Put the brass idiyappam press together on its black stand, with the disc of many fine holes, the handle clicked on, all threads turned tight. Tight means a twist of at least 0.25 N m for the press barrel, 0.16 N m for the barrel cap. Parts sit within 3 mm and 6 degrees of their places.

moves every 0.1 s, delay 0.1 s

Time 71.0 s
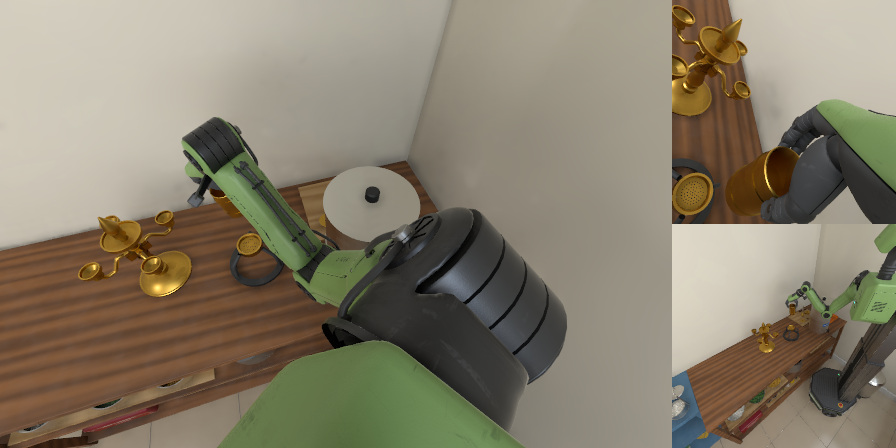C556 R433620355514597522413501549051t515512624i523578625m507577625r490543556e492622304

R497532501496508505500
R496542501495509506500
R498549500495509505500
R500547499496507505500
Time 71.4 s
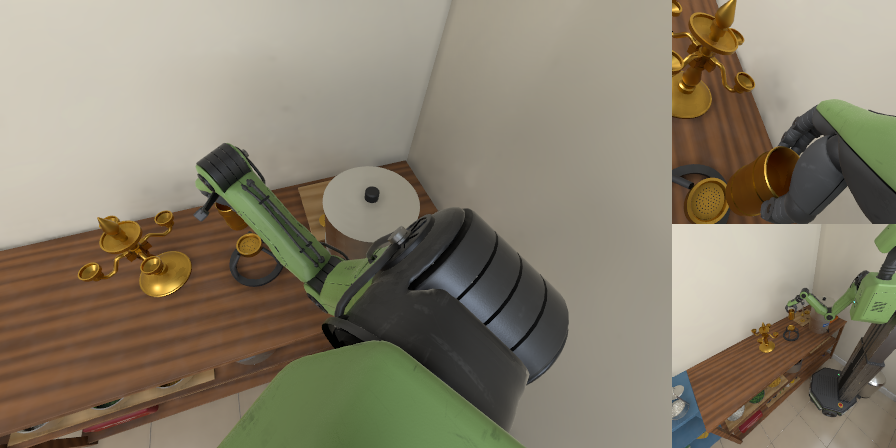C556 R432638355509599513420499560051t515512624i523578625m507577625r490543556e499627299

R501537498498504503500
R500526498
R500512499
R500503499500500500500
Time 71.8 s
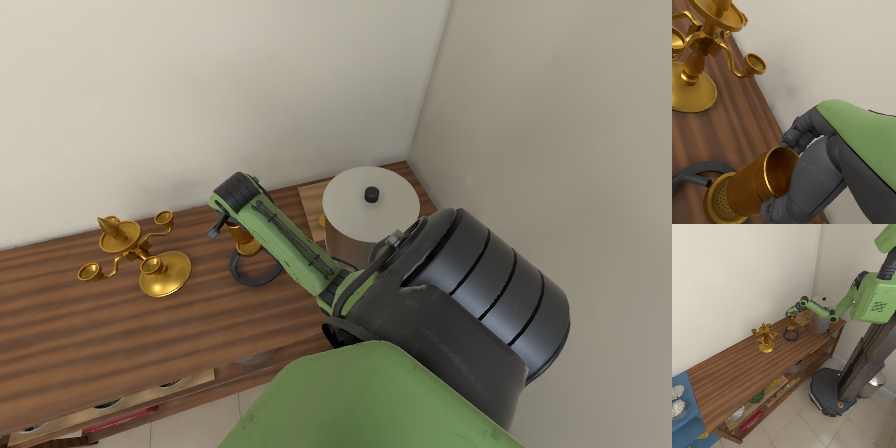C556 R432651355507599511422499562051t515512624i523578625m507577625r490543556e503629295

Rt503530494i499486498m498484495
hold
R500499500500501500500t503528495i500487498m499485495
R500507501498503501500t502526496i500488498m500487496
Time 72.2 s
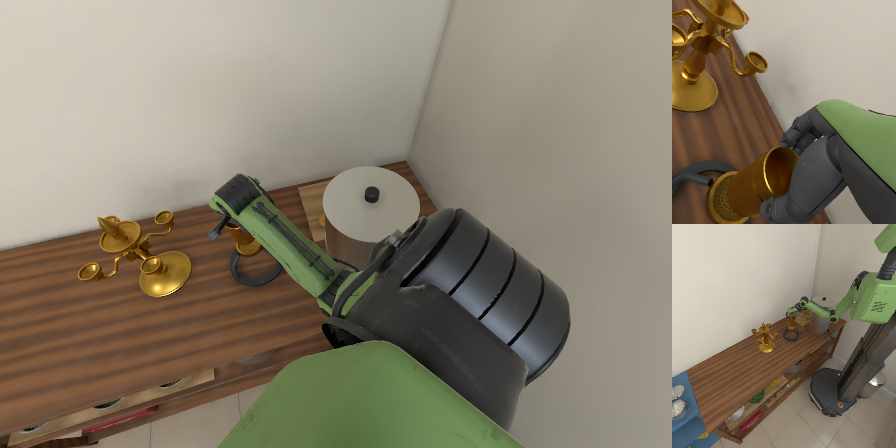C556 R432651355507599511422499563051t516512625i524578625m505577625r490543556e503629295

R500516502497505501500t501524496i499489498
R501520502t500522497i499490499m500488497
R501517501t500521497i499491499m500489497
R500513499
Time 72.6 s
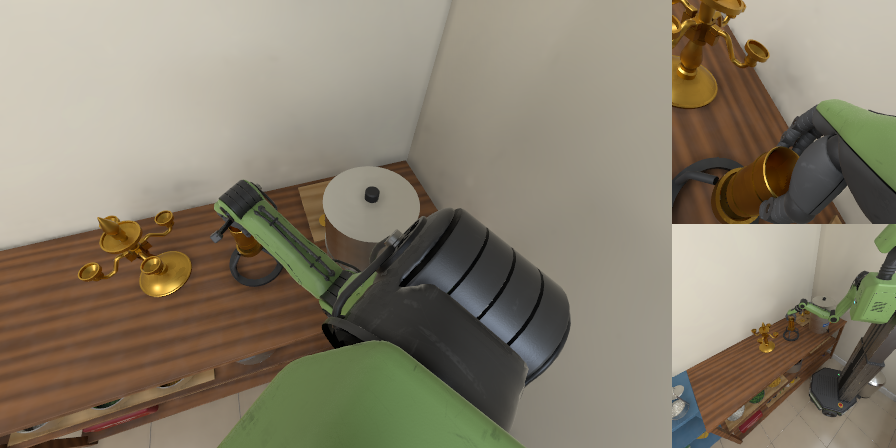C556 R432658355506600507425500566051t516511625i524578625m506577625r490543556e504630294

R500510499500501501500t500520498
R500506499498505502500
R501501500495510504500
R502500502493516507500t501520497i499493499m500491497
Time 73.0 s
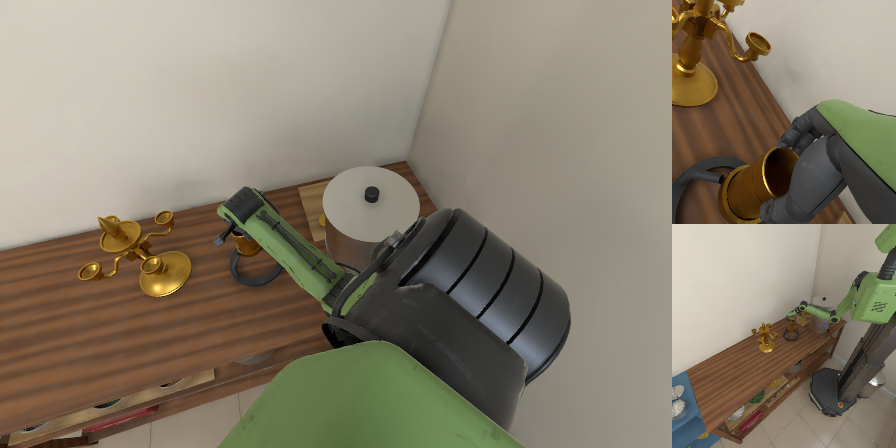C556 R432661356503600504430499571051t514511625i524577625m506577625r490543556e505630295

R503500502491520510500
R504500501491522513500
R504501501492521513500
R503501501494516511500
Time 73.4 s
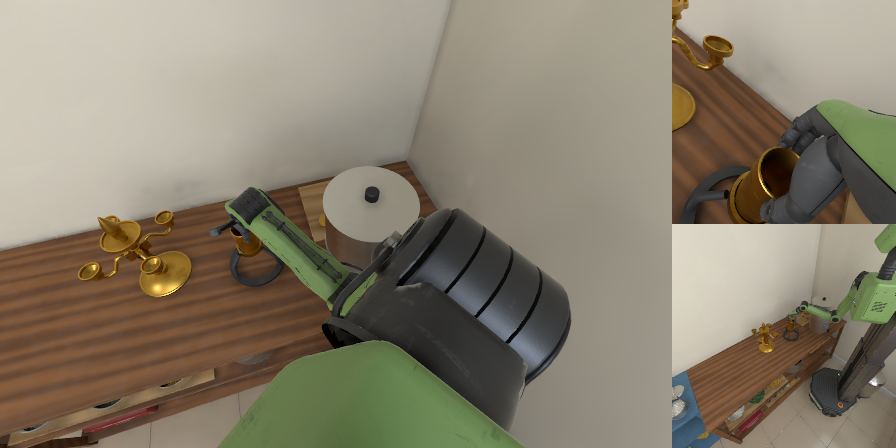C556 R432661356485599493454499589051t515511624i524577625m506577624r490543556e509631294

R502501500496511508500
hold
R500501500499502501500
hold
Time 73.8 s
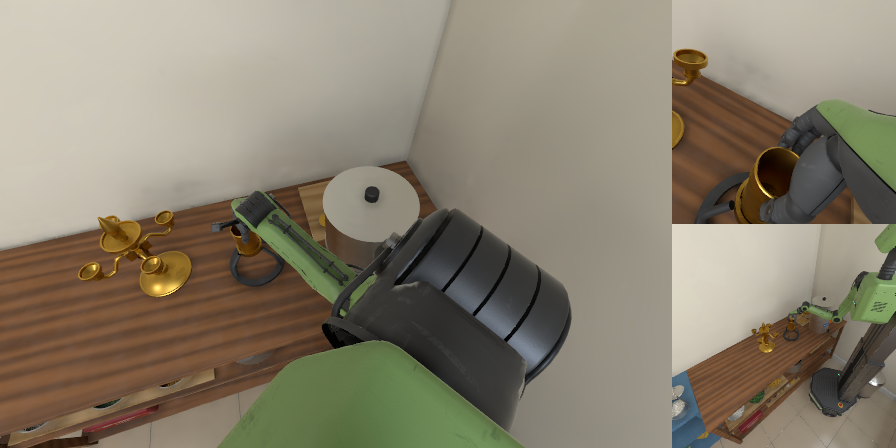C556 R432661356477597492464499593051t515510624i524577625m506577624r490543556e511631294

R500501499
R500502499t501515498i499494499m500494499
R499502498t500505500i500498500m500498500
R498502497498500499500t500499500i500501500m500501500
R498502497497500498500t500498500i500502500m500502500
R498502498495500495500t500497500i500503500m500503500
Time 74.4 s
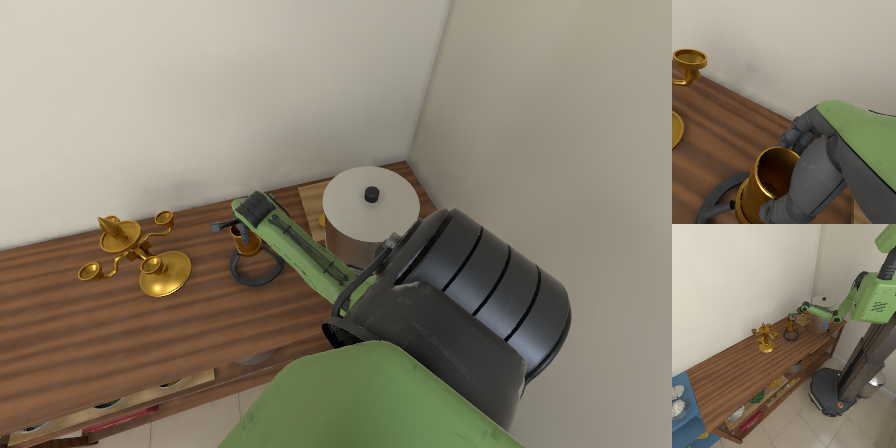C556 R432661356478597491464500593054t515509624i525579626m506578624r490543556e510631294

R497503499490500488500t500496500i500504500m500503500
R495503500486497481500t500490500i499515500m500513501r500498504
R494504501486487475500t500489500i499519499m500518501r500499505
R494503501487475474500t500493500i499512499r500499505
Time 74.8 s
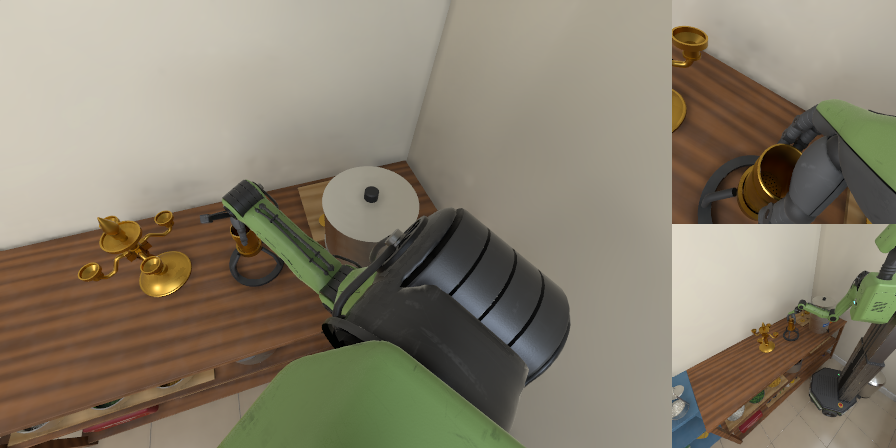C556 R432663355498597476463522590072t515502625i524590626m506589625r490542558e497625302

R496502500492466479500i500503500m500505501r500499505
R497501499497460485500t500504500i500494500m500495500r500498505
R498502498501457490500i500494500m500495500
R498502497503456493500t500504500i500495500m500495500
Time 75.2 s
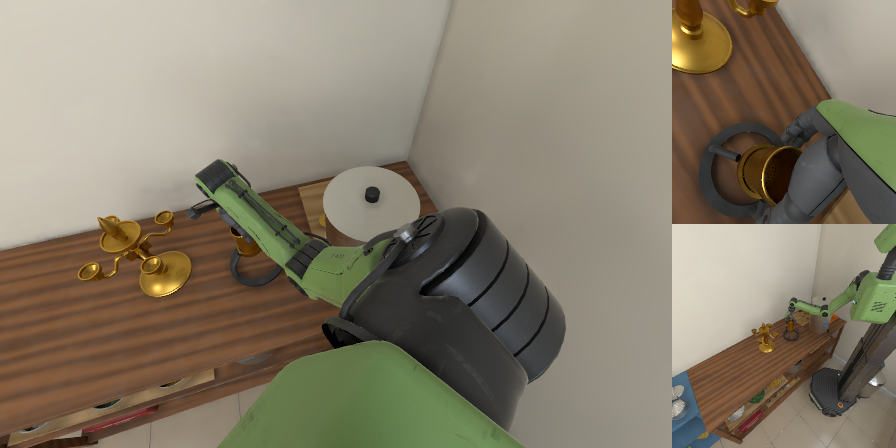C556 R432664355539589478433544560080t515499625i524594625m506595625r490540565e486618307

R499502497503461495500t500504500i500494500m500495500
R499502497503467496500t500504500i500494500m500495500
R499502498503476498500t500504500i500494500m500495500
R500501498502484499500t500504500i500499500m500495500
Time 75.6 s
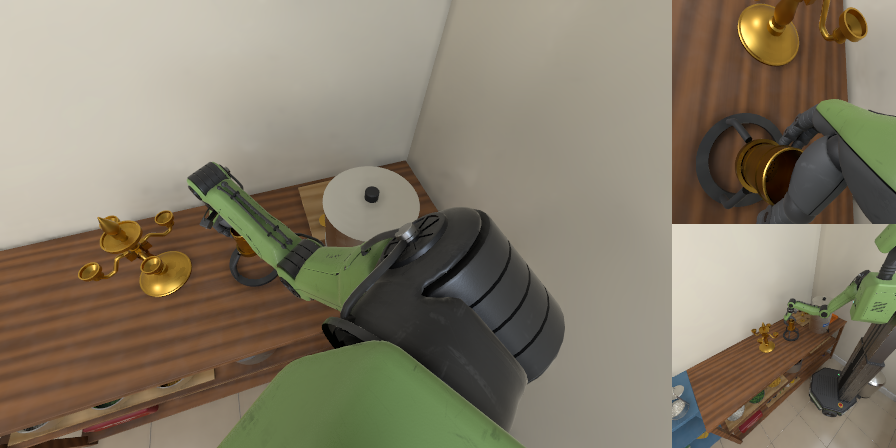C556 R432665355550587506414548520070t515504625i524588625m506590625r490540566e485619305

R501500499501491499500t500499500m500495500
Rm500495500
R500500500499506500500t500502500i500497500m500499500
R500500501498515501500t500507500i500495500m500497499r500501499
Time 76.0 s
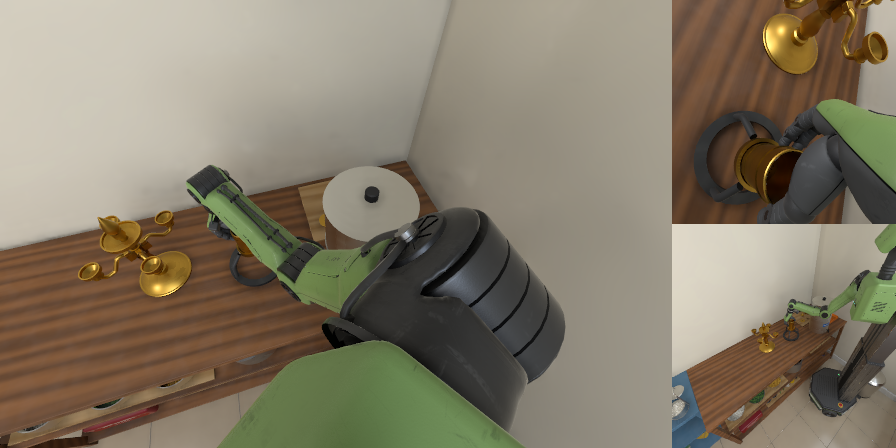C556 R432665355549586512413548511068t515504625i524588625m506585625r490540566e484619304

R501500503497526502500t500511500i500494500m500496499r500500497
R502500504496537503500
R502500504495546503500t501510500i499494500m500494500r500500497
R503500504495552504500t502509500r500500497
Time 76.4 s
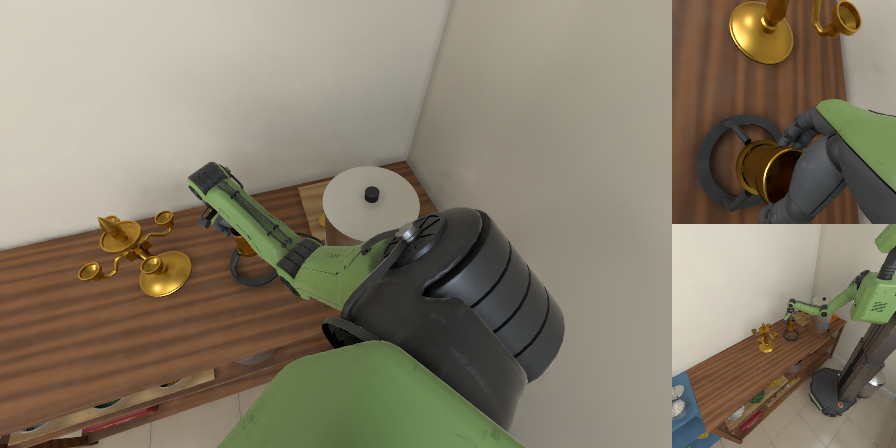C556 R432665355546588486424547545064t514507624i524587625m506586625r490540563e484617307

R504500503496555505500i499494500
R505500502497556505500r500501497
R505500501497556505500
R505500500498556505500t501508500m500493499r500501497
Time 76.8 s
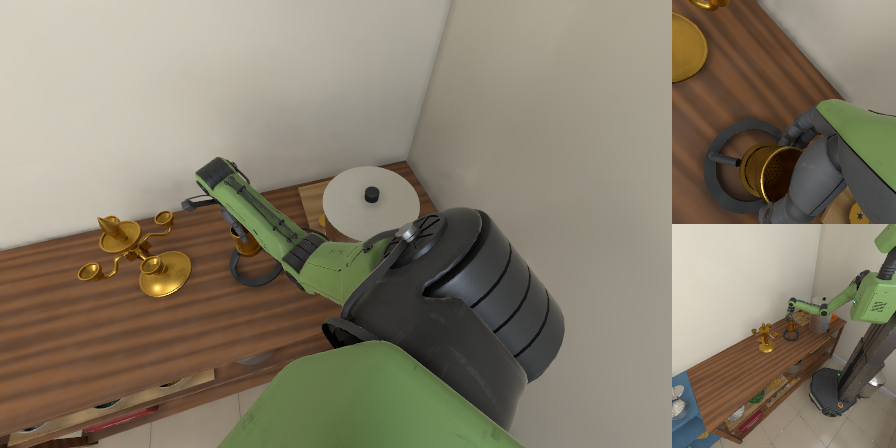C556 R432665355514589456475546585063t515508624i524586625m506586625r490541559e488618308

R505500499498556505500
R504501498497555504500
R503501497494555500500t499509500r500501499
R501500496492555495500t498510500i499496500m500495500
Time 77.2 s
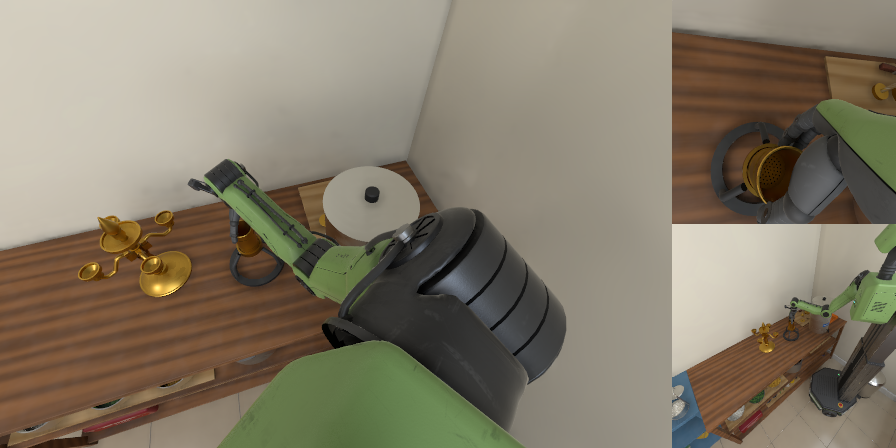C556 R433665356472587459542549576065t517506625i524585625m506585625r490541557e491620307

R499500496493555494500
R498499495496556495500
R497499493500556497500
R497499493503554498500
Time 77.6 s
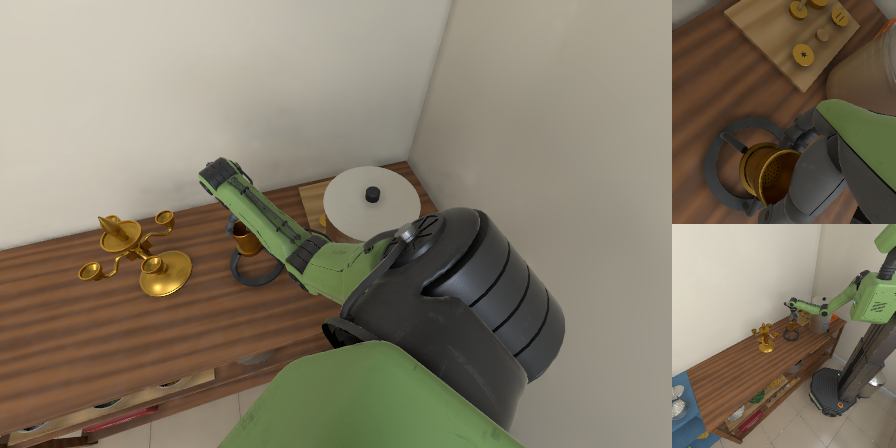C556 R433665356454588485586548518065t514505624i524585625m506584625r490542556e487618308

R496499494504547499500
R496500495504539499500t503511500r500501499
R496500496503527499500
R497500498501516500500
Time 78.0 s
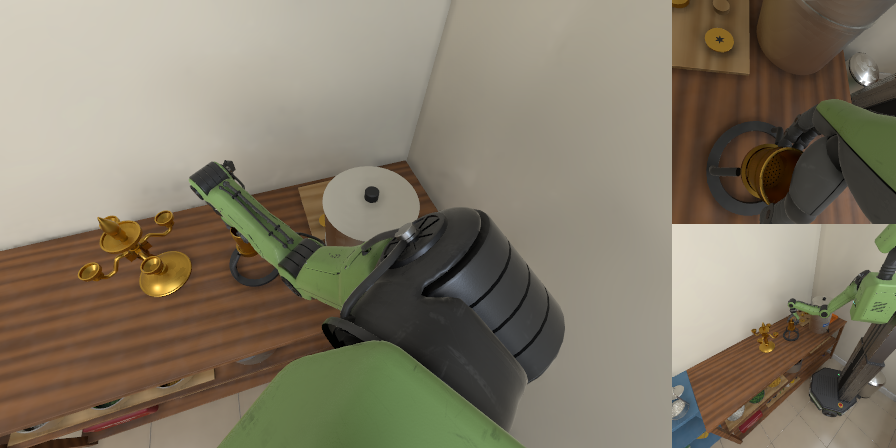C556 R433665355457588519581547465064t514507624i524585625m506585625r490543556e484618306

R498500499501508500500
hold
Rt501509500i500495500m500493499
hold
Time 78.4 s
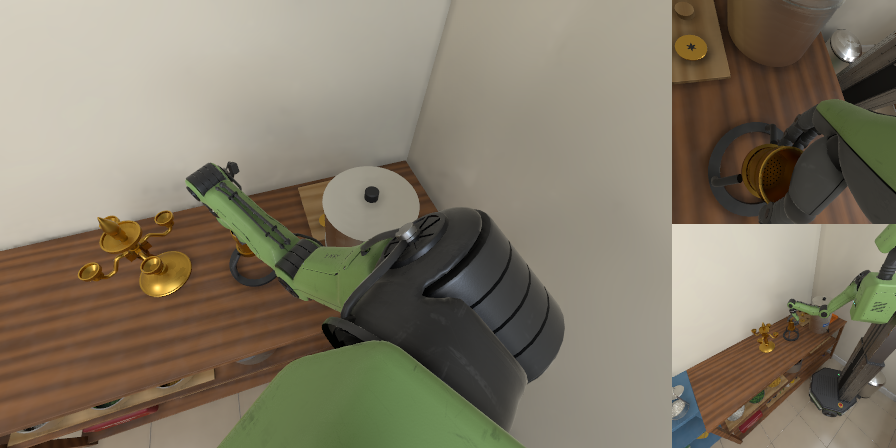C556 R432665355460589524578546457063t515507624i524586625m506586625r490543556e484618305

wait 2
R498500500500499500500t500504500i499498500m500497500
R499500500500497501500t499500500i499500500m500499500
R499501500499488501500t500498500i500501500m500501500
R500501501498477501500t500497500i500502500m500503500
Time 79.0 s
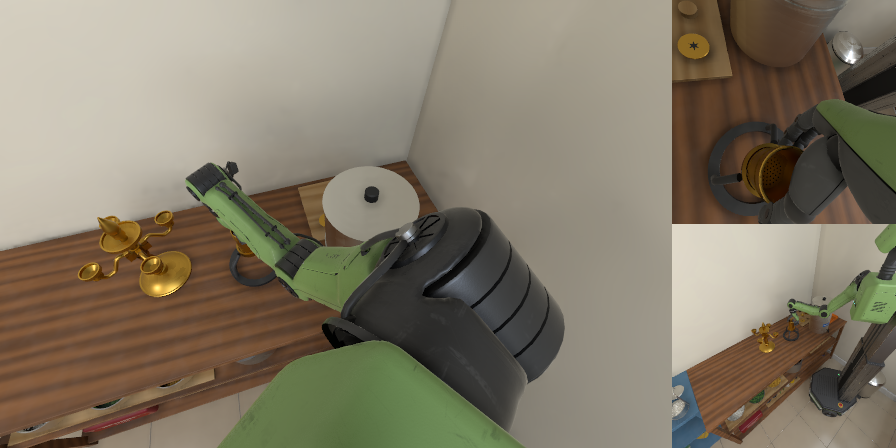C556 R432665355458589520580547463066t515506624i524587625m506586625r490543556e484618305

R500501503497464502500t500496500i500503500m500504500
R500501504496454502500t500492500i500508500m500508500r500499502
R500500504496450502500i500509500m500507500r500499505
R500500504497449503500i500506500r500499506
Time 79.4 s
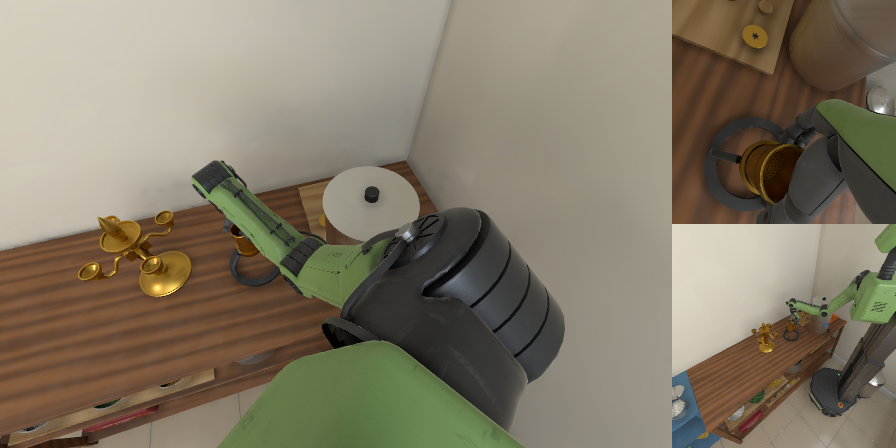C556 R432665355453587487587548513081t515499624i524595625m506594625r490542558e486618307

R499500503501449505500i500501500r500499505
R499500502505449506500r500499505
R499500501506449505500r500498504
R498500501506449502500r500499503
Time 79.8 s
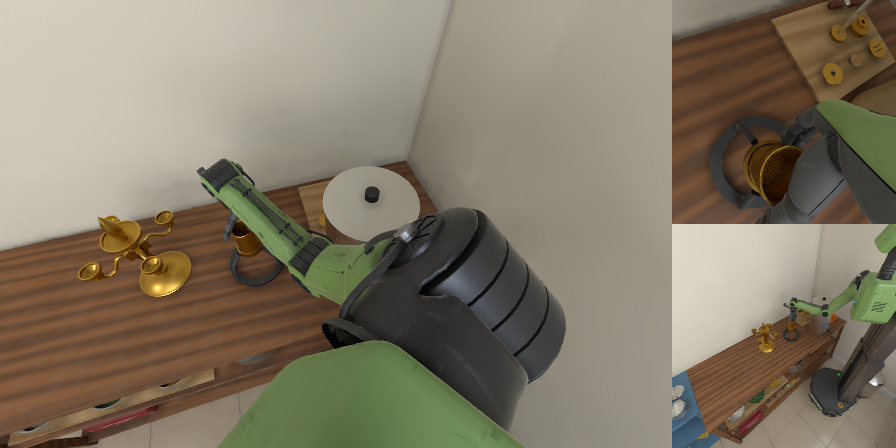C556 R432665355468586460550551570084t515497624i524597625m506596625r490541565e490620307

R496500501504449499500
R495500500502448496500
R495500499502448495500
R495500498502448495500
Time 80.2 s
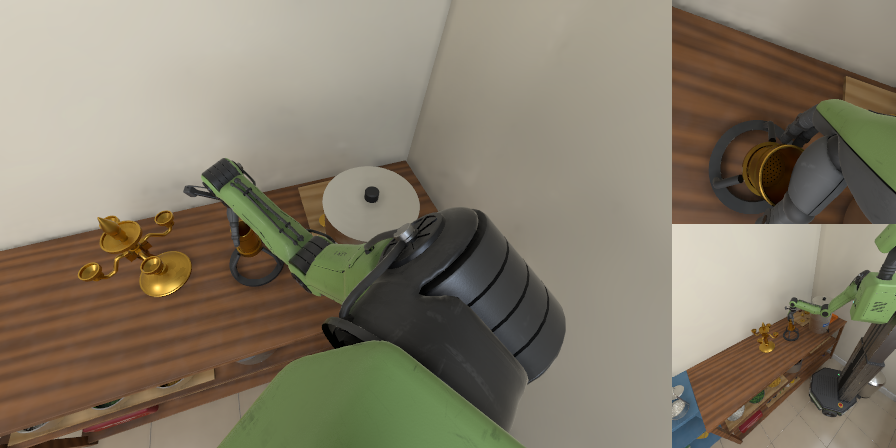C556 R432665355506588453489547588084t515497624i524597625m506596625r490540566e489619308

R496500497502449495500
R496499497503449495500t500504500i500495500m501496500
R497500497503449496500t500505500i500494500m501495500
R498500496504449496500t500505500i500494500m500495500
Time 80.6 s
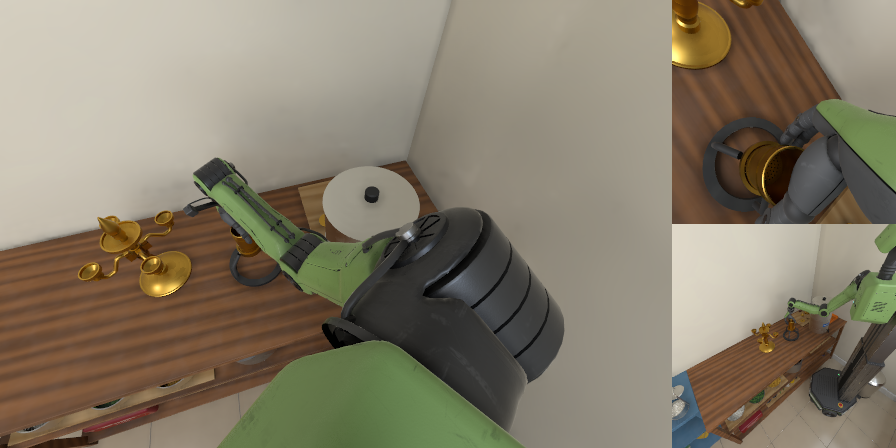C556 R432665355541588475435547559077t515501624i524592625m507593625r490540566e485617308

R499500496504455496500t500504500i500494500m500495500
R499500496504462497500t500504500i500494500m500495500
R499500497503472498500t500504500i500499500m500495500
R500500498503481499500t500504500m500495500
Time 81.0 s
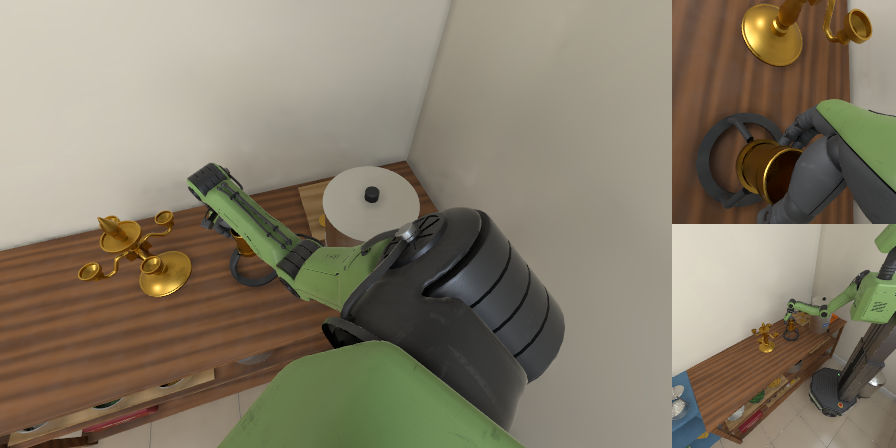C556 R432665355550587504415548522068t515505624i524588625m506588625r490540566e484618305

R501500499502489499500t500499500m500499500
R501500499500497499500t500504500i500496500m500499500
R500500500499506500500t500508500i500493500m500497499r500500497
R500500500498514501500t500509500m500495499
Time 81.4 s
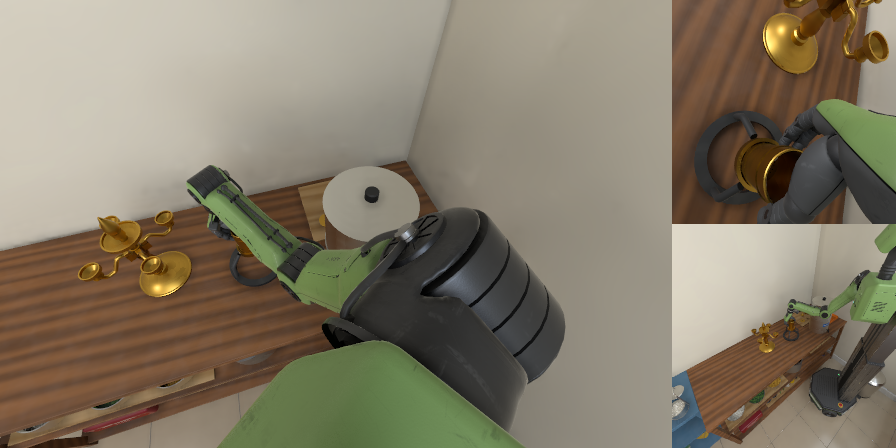C556 R432665355550586510413548514065t515507624i524588625m506586625r490540565e485619304

R501500502497526502500t501510500i500493500m500494499r500500497
R501500503496537503500m500495500r500500497
R502500504495547503500t503509500i499493500
R503500504495553504500i499494500r500500497
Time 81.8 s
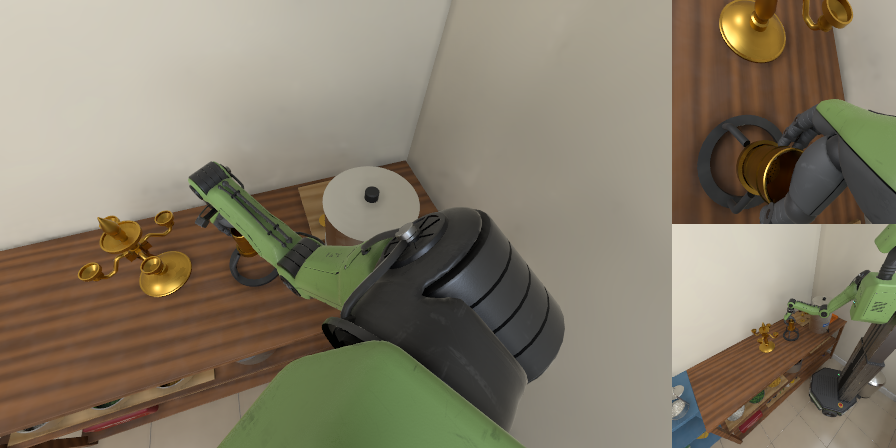C556 R432665355544588481428547552064t514508624i524587625m506586625r490540561e485617307

R504500503496555504500
R505500502497556505500r500501497
R505500501498556505500
R505500500498556505500
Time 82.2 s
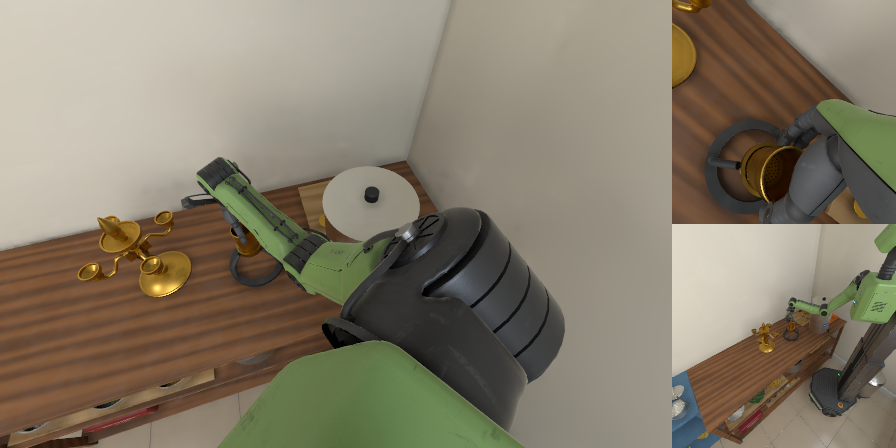C556 R432665355509589454484546587063t515508624i524586625m506586625r490541558e488619308

R505501498498556505500m500493499r500501498
R504501497497556504500
R503501497494556499500m500494500r500501499
R501501497492555495500
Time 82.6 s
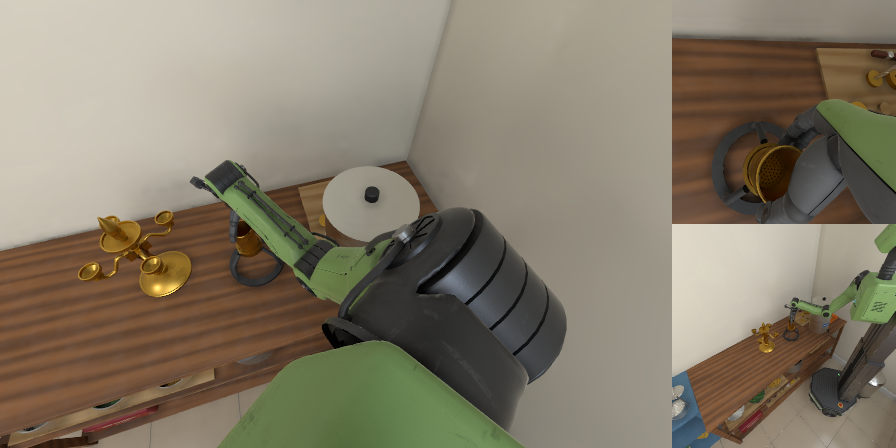C556 R433665355468586461550550571065t518506625i524586625m506585625r490542556e491620307

R499500496493555494500t498511500i499496500r500501500
R498500494496555495500
R497499493500555497500
R497499493503554498500
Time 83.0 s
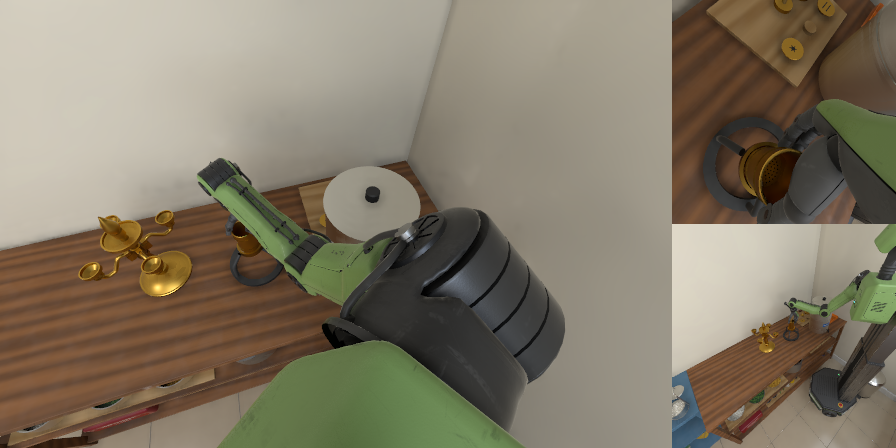C556 R433665355453588490587548510064t515506625i524585625m506584625r490543556e487618307

R497500494504548498500
R496500495504539499500
R497500496503527499500
R497500498501516500500
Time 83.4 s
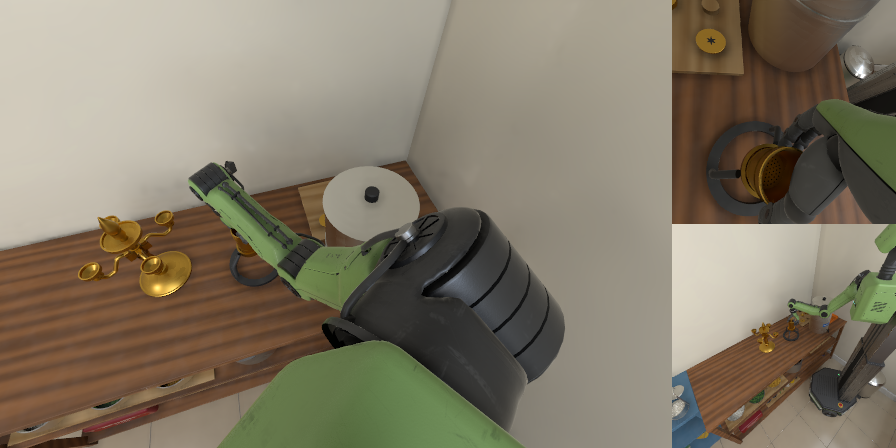C556 R433665355458588521580547463063t515507625i524585625m506585625r490543556e484618305

R498500499501508500500
hold
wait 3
R498501499
R497501500
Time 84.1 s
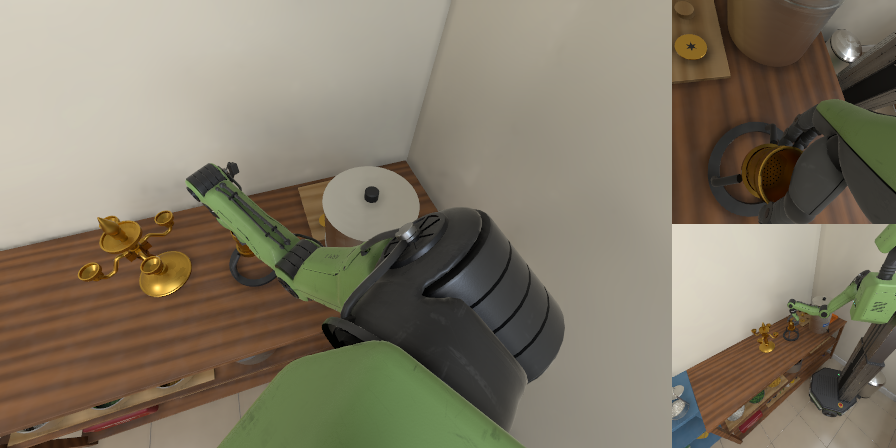C556 R432665355460589524578547457063t515507625i524586625m506586625r490543556e484618305

hold
hold
R498501500500499500500t501506500m501495499
R498501500500496501500t500502500i500499500m500498500
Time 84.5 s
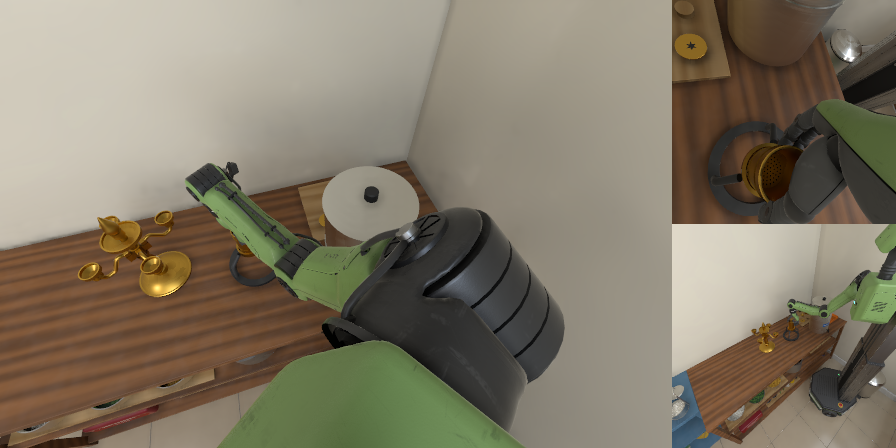C556 R432665355460589523578546458063t516508625i524586625m506586625r490543556e483618305

R498502501499488501500t500499500i500501500m500501500
R499502502498478502500t499498500i500502500m500502500
R499502504497465502500t499496500i500503500m500504500
R500501505496454503500t499495500i500503500m500504500
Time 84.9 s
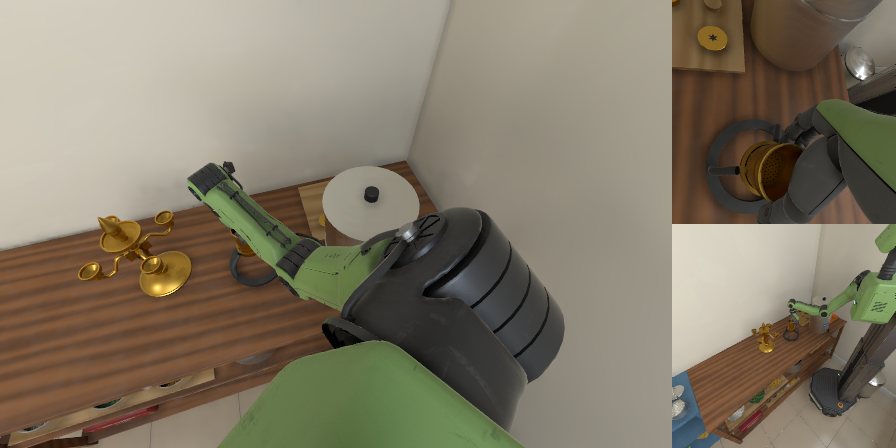C556 R432665355454588507586547482069t516506625i524590625m506589625r490543556e485618306

R500500505496449503500t499492500i500508500m500508500r500498504
R499500504497448503500m501508500r500499505
R499500503501448505500t500496500i500504500m501505500r500499505
R499500502505449507500i500499500m501500500r500499505
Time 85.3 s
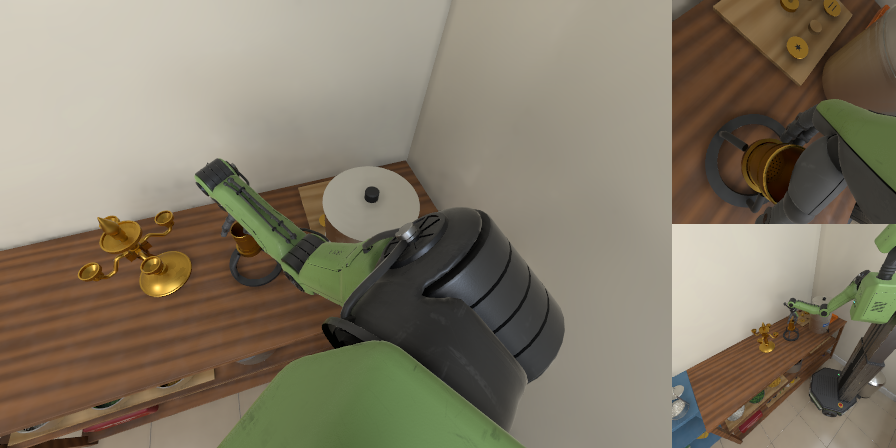C556 R432665355458586470574551544085t515498625i524598625m506598625r490542561e487618308

R499500501507449505500r500499505
R497500501506449503500m500499500r500499504
R496500501504449499500
R496500500502448496500
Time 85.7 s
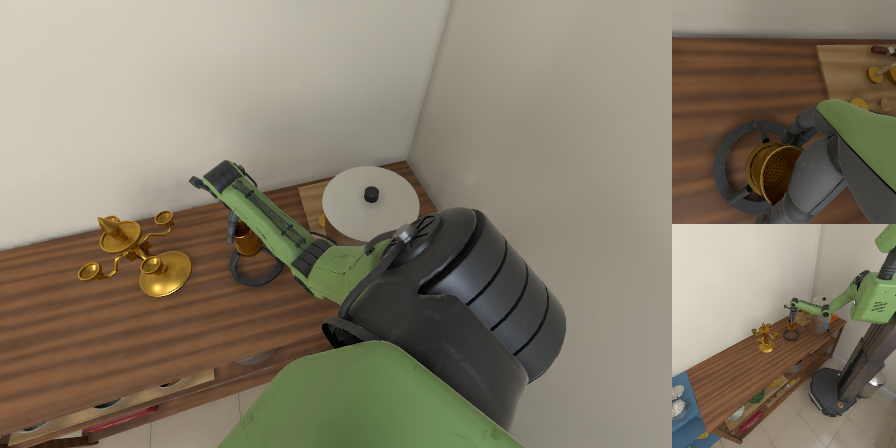C556 R431665355484587454521548585084t515498625i524596625m507597625r490540566e490620307

R495500500502448495500
R495500499502449495500
R496500497502449495500
R496499497503448495500t500503500i500494501m500496500
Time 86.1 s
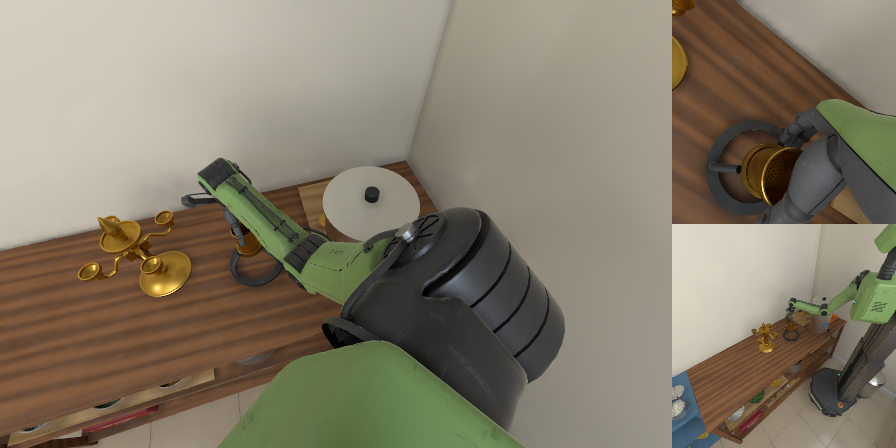C556 R431665355525588460459547579084t515498625i524596625m507597625r490540566e486617308

R497500496504448496500t500504500m500495500
R498500496504449496500i500494500m500495500
R499500496504455496500t500503500m500495500
R499500497504462497500t500503500i500497500m500495500
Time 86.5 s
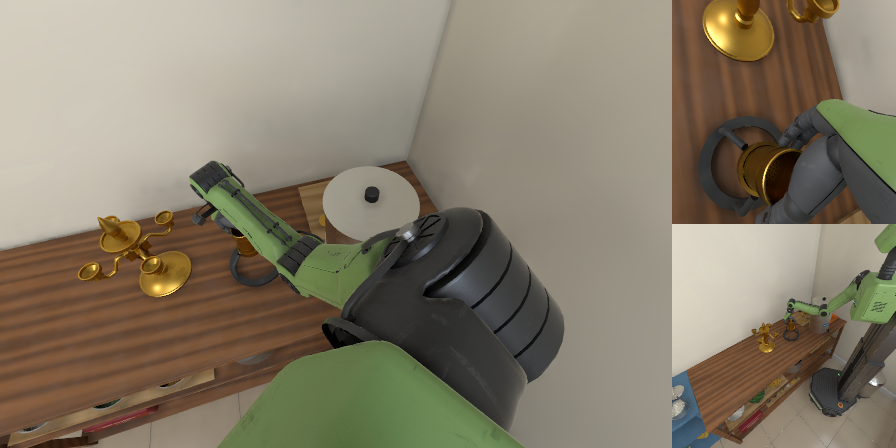C556 R431665355548587494419547536073t515502625i524589625m506591625r490540566e484618306

R500501497504472498500t500503500i500495500m500495500
R500500497503481499500t500503500m500495500
R500500499501490499500t499498500i500501500m500495500
Rm500495500
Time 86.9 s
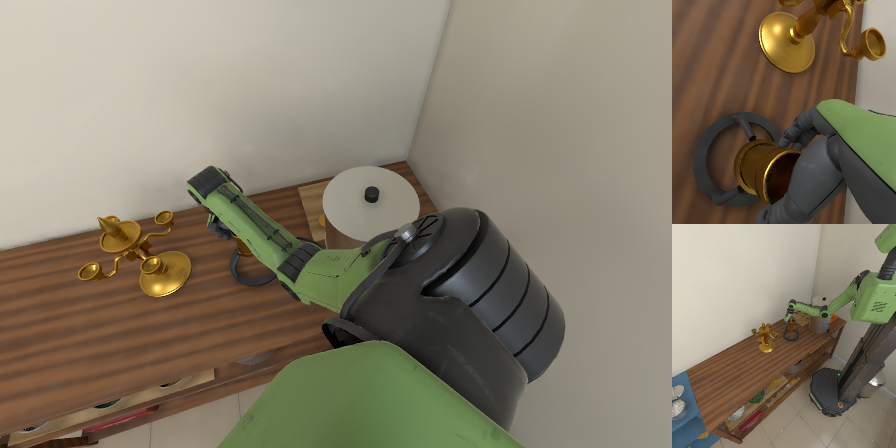C556 R431665355549586513413548511067t516503625i524587625m506585625r490540566e484619304

R500500501499506500500t499502500i500498500m500499500
R500500501498514501500t500508500i499495500m500498500r500500498
R501500502497526502500t501511500i499494500m500496499r500500497
R501500503496537503500
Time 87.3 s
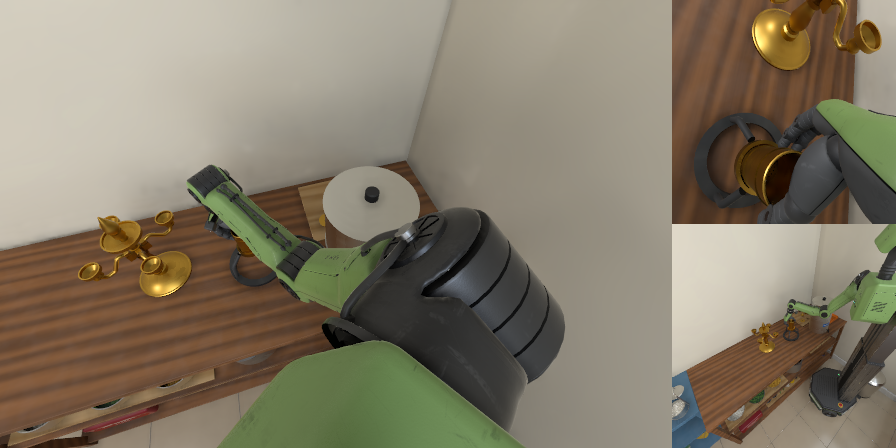C556 R431665355549587500416547527065t514505625i524586625m506584625r490540564e484618305

R501500504495547504500i500494500m500494499r500500497
R502500504495552504500r500500497
R504500503496555504500
R504500502497556505500r500501497
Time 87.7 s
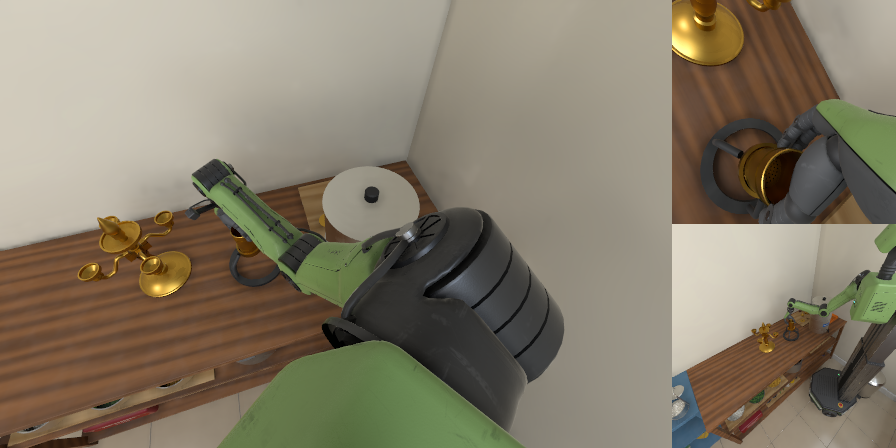C556 R431665355529589464452546575064t514505624i524585626m506584625r490540561e486617308

R504500500497556505500
R505500499497556505500
R504500498497555505500t503508501i499496500m500494500r500501497
R503501497497555504500
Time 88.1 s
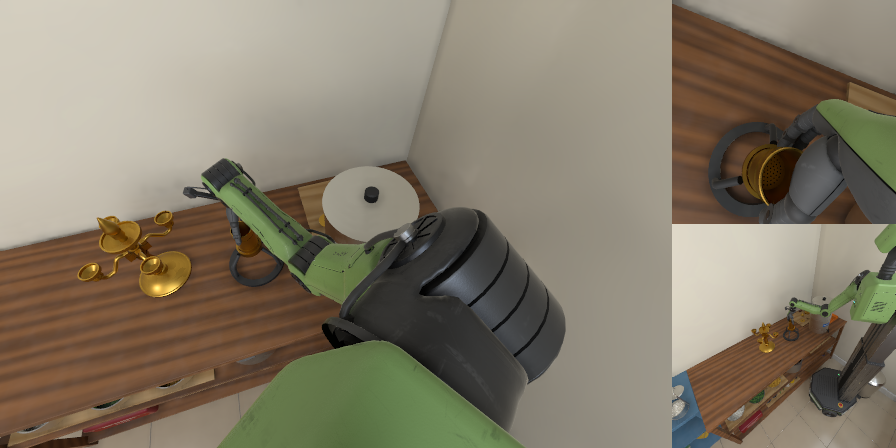C556 R432665355492588453509547588064t514506625i524585626m506585625r490541559e489619308

R502501496494555500500
R500501495492555495500
R498501495493555494500
R497500494496555495500
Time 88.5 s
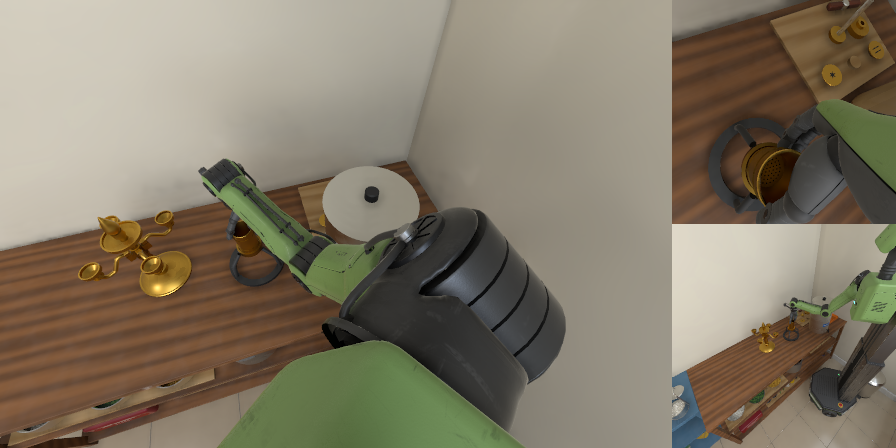C556 R433665356461586468569551551066t516504625i524585626m506585625r490542556e490619308

R496500493501556497500
R495500493503555498500
R495500494504548499500
R495500495504539499500
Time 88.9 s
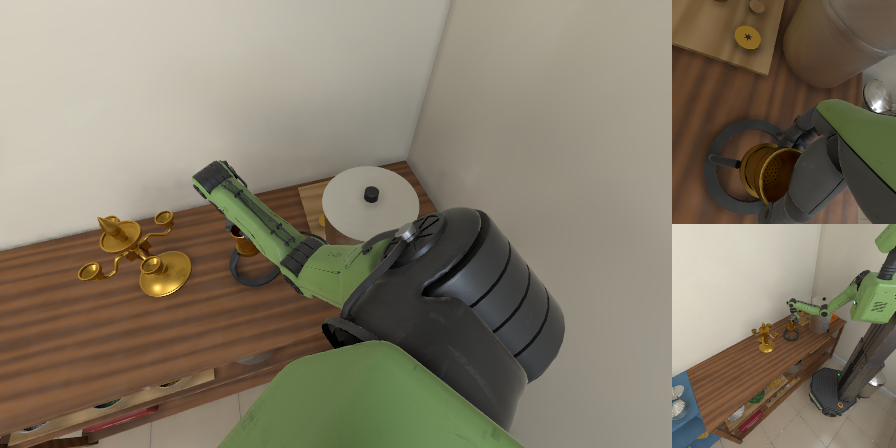C556 R432665355454588509586547479064t515506625i524585626m506585626r490542556e485618306

R495501497503526500500t500507500m500493499r500501500
R495501498502516500500
hold
hold
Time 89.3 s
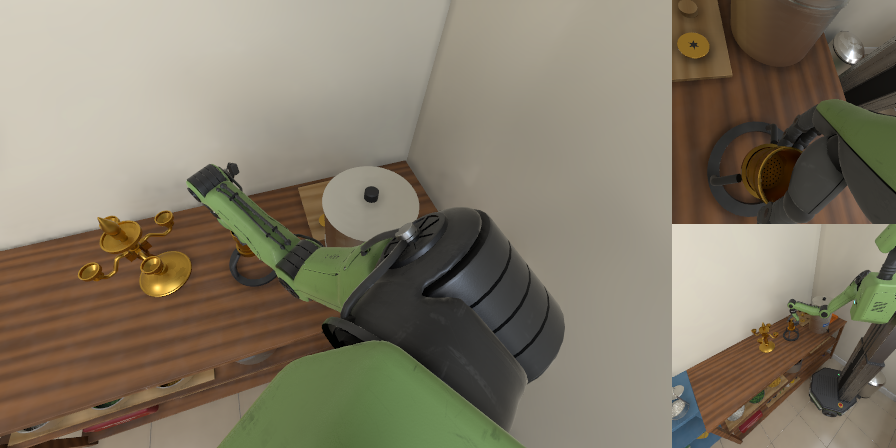C556 R432665355460588524578547458064t516506625i524585626m506585625r490543556e484618305

R496500500500500501500
hold
hold
R497501500500498501500t499505500i499496500m500494499
R497501501500496501500t500502500i500499500m500498500
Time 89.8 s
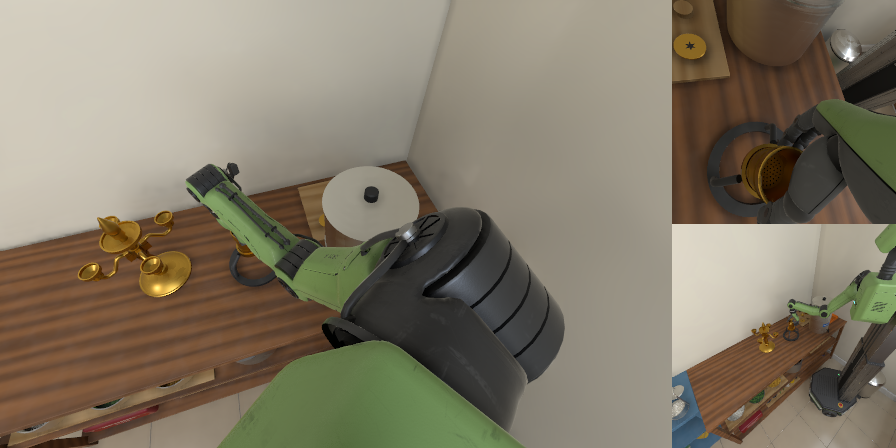C556 R432665355460589524578546458064t516506625i524585626m506585625r490543556e483618305

R497501501499488501500t500499500i500501500m500501500
R498501502498477502500t500498500i500502500m500502500
R499501504497464503500t500496500i500503500m500503500
R499501505496453503500t500495500i500503500m500504500
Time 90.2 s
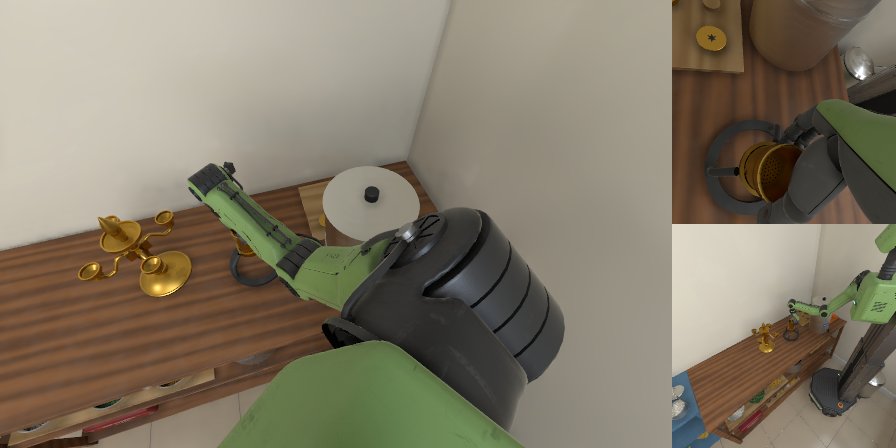C556 R432666355454588507587547482070t516504625i524589625m506588625r490543556e485618306

R499500506496449503500t499494500i500508500m501510500r500498504
R498500505497448503500i500508500m501510500r500499505
R498500503501449505500i500505500m501506500r500499505
R499500502505449507500i499500500m500501500r500499505
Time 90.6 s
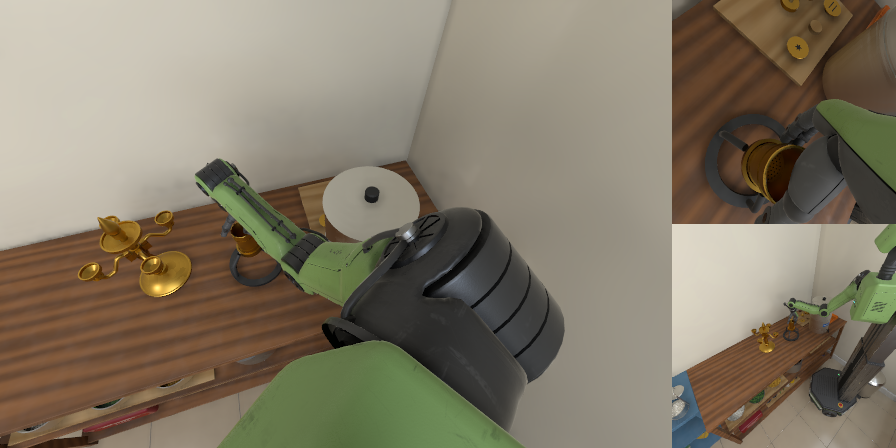C556 R432666355459586470574551544085t515498625i524598625m507598625r490542561e487618308

R499500501507449506500i500498500m500498500r500499505
R498500501506449503500
R496500501504449499500t500499500
R495500500503448496500
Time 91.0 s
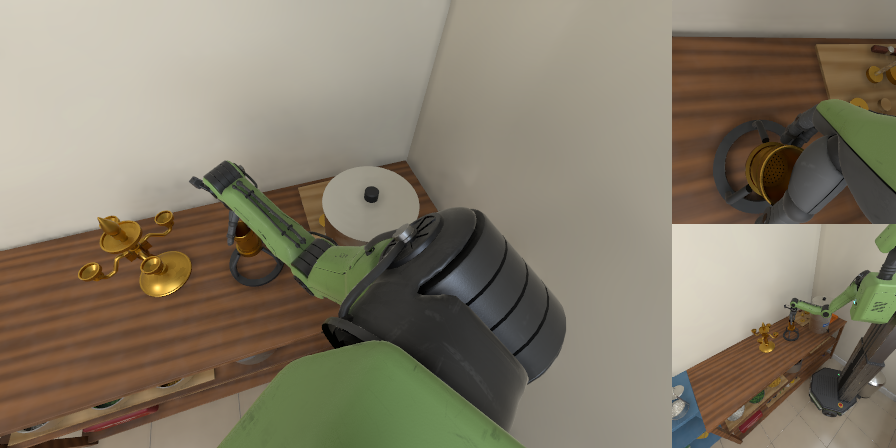C556 R432666355484587454521548585083t515498625i524596625m507596625r490541566e490620308

R495500499502448495500
R495500498502449495500
R496500498502448495500
R497499497503448495500t500502500i500496500m500496500
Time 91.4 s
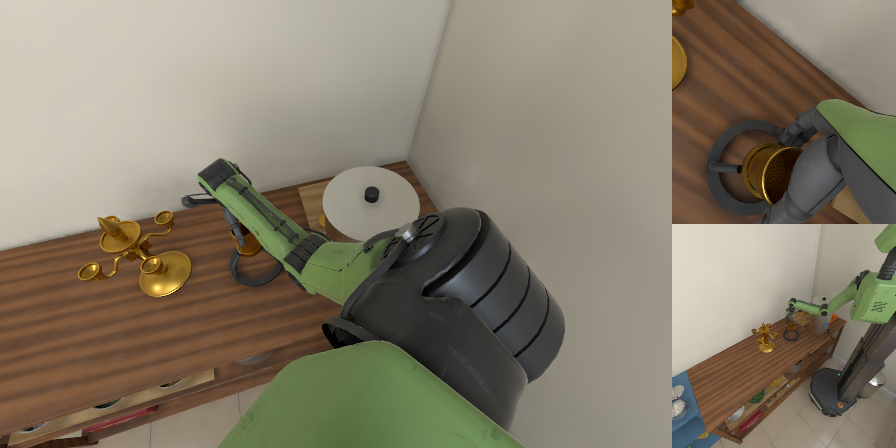C556 R431666355525588461459547578084t515497625i524596625m507596625r490541566e486617308

R497500496504449496500t500503500i500495500m500495500
R497500495504450496500m500495500
R499500496504455496500t500503500i500495500m500495500
R500500497504462497500i500495500m500495500
